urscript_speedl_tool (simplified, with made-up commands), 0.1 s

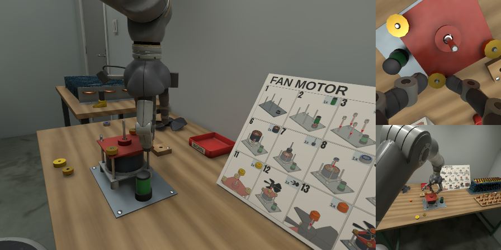R -81 198 468, 0 100 4, -3 -4 100, 23, tips 0 -27 175, 30 111 168, 0 20 178, -30 111 168. Camera 1111, 2 33 94, 100 -5 0

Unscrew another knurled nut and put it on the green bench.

speedl(in_tool([-0.086, -0.019, -0.009, 0.00, -0.03, 0.76]), a=5)
rq_move(218)
set_thumb([0.000, 0.021, 0.001])
set_index([0.000, 0.000, 0.000])
set_middle([0.000, 0.000, 0.000])
set_ring([0.000, 0.000, 0.000])
